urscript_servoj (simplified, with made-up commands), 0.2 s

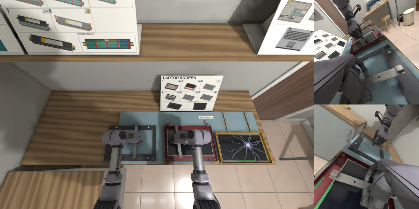R joints -5 -4 96 31 -87 -79, 348 -146 46, -5 -2 -100, 19 98 -3, 7, tips 15 29 108, 22 58 110, 5 45 63, -12 42 56, -28 40 51. L joints -5 -4 96 31 -85 -77, 349 149 45, -5 2 -100, -24 97 3, 7, tips 15 -29 108, 22 -58 110, 5 -45 64, -12 -43 57, -28 -39 52. Torso joints 675. Base. Head 0 64. Camera 221 0 917, 43 0 -90, 0 -100 0
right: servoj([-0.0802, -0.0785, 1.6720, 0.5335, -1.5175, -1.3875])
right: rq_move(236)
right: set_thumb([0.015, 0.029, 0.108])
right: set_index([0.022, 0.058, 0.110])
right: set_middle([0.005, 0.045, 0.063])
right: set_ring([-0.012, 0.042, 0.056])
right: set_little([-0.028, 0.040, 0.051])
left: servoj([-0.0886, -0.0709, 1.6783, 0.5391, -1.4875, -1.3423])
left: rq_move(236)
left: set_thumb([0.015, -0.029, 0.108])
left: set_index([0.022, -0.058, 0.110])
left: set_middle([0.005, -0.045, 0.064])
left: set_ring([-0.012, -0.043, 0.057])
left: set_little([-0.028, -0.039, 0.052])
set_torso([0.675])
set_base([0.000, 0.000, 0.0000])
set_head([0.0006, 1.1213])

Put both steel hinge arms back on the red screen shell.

right: servoj([-0.0813, -0.0775, 1.6732, 0.5349, -1.5176, -1.3871])
right: rq_move(255)
right: set_thumb([0.016, 0.034, 0.106])
right: set_index([0.021, 0.054, 0.107])
right: set_little([-0.027, 0.039, 0.052])
left: servoj([-0.0894, -0.0720, 1.6787, 0.5377, -1.4877, -1.3425])
left: rq_move(255)
left: set_thumb([0.016, -0.034, 0.106])
left: set_index([0.022, -0.053, 0.108])
left: set_little([-0.027, -0.039, 0.052])
set_base([-0.001, -0.060, -0.0008])
